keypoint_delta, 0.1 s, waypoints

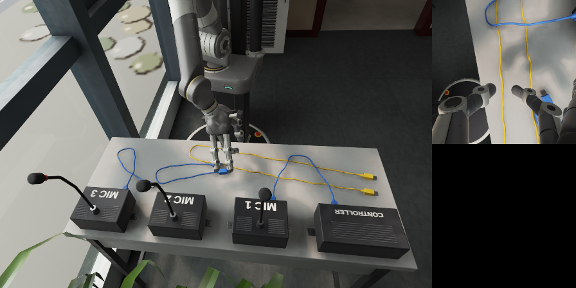R 19 764 681, 46 89 -9, -40 11 -91, 28, tips 0 -27 176, 30 124 157, 0 25 178, -30 125 157. Base. Camera 831, -6 74 67, 100 8 0

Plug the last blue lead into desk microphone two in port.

R518520515506497509502501501t500501499i500500500m500500500r500500500 B500500500
